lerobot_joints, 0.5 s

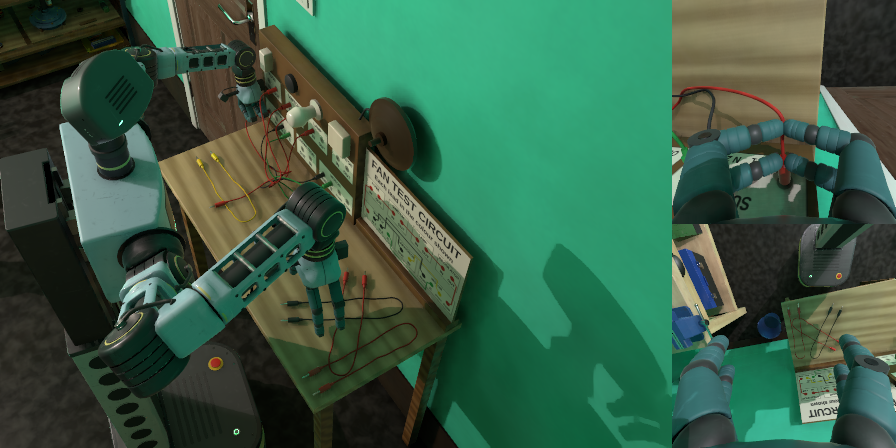R joints 23 126 4 117 -46 98 114, 314 -354 437, 0 0 -100, 0 100 0, 112, tips 19 -66 131, 19 66 131, -19 66 131, -19 -66 131. L joints 35 70 -46 65 89 -73 -96, 445 535 52, 6 -16 -99, -12 98 -17, 0, tips 19 6 111, 19 -7 110, -19 -9 109, -19 8 108. Torso joints 744. Base. Camera 102 -936 1382, 25 59 -77, 93 -37 2
{"right_j1.pos": 22.7, "right_j2.pos": 126.2, "right_j3.pos": 4.0, "right_j4.pos": 116.7, "right_j5.pos": -46.3, "right_j6.pos": 98.3, "right_j7.pos": 113.8, "right_grip.pos": 100, "right_thumb_x.pos": 18.6, "right_thumb_y.pos": -65.9, "right_thumb_z.pos": 131.2, "right_index_x.pos": 18.6, "right_index_y.pos": 65.7, "right_index_z.pos": 131.2, "right_middle_x.pos": -18.6, "right_middle_y.pos": 65.7, "right_middle_z.pos": 131.2, "right_ring_x.pos": -18.6, "right_ring_y.pos": -65.7, "right_ring_z.pos": 131.2, "left_j1.pos": 35.0, "left_j2.pos": 70.5, "left_j3.pos": -46.0, "left_j4.pos": 64.9, "left_j5.pos": 89.3, "left_j6.pos": -73.4, "left_j7.pos": -96.3, "left_grip.pos": 0, "left_thumb_x.pos": 18.6, "left_thumb_y.pos": 5.6, "left_thumb_z.pos": 110.6, "left_index_x.pos": 18.6, "left_index_y.pos": -7.3, "left_index_z.pos": 110.4, "left_middle_x.pos": -18.6, "left_middle_y.pos": -8.8, "left_middle_z.pos": 108.6, "left_ring_x.pos": -18.6, "left_ring_y.pos": 8.1, "left_ring_z.pos": 108.4, "t1.pos": 743.7, "forward.pos": 0.0, "left.pos": 0.0, "turn_left.pos": 0.0}

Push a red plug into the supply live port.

{"right_j1.pos": 22.2, "right_j2.pos": 126.3, "right_j3.pos": 4.2, "right_j4.pos": 116.5, "right_j5.pos": -46.3, "right_j6.pos": 98.2, "right_j7.pos": 113.8, "right_grip.pos": 100, "right_thumb_x.pos": 18.6, "right_thumb_y.pos": -65.8, "right_thumb_z.pos": 131.2, "right_index_x.pos": 18.6, "right_index_y.pos": 65.7, "right_index_z.pos": 131.2, "right_middle_x.pos": -18.6, "right_middle_y.pos": 65.7, "right_middle_z.pos": 131.2, "right_ring_x.pos": -18.6, "right_ring_y.pos": -65.7, "right_ring_z.pos": 131.2, "left_j1.pos": 36.3, "left_j2.pos": 69.1, "left_j3.pos": -46.0, "left_j4.pos": 63.2, "left_j5.pos": 88.2, "left_j6.pos": -74.1, "left_j7.pos": -96.7, "left_grip.pos": 0, "left_thumb_x.pos": 18.6, "left_thumb_y.pos": 9.6, "left_thumb_z.pos": 108.6, "left_index_x.pos": 18.6, "left_index_y.pos": -9.3, "left_index_z.pos": 108.4, "left_middle_x.pos": -18.6, "left_middle_y.pos": -11.8, "left_middle_z.pos": 108.5, "left_ring_x.pos": -18.6, "left_ring_y.pos": 12.0, "left_ring_z.pos": 108.3, "t1.pos": 743.7, "forward.pos": 0.0, "left.pos": 0.0, "turn_left.pos": 0.0}
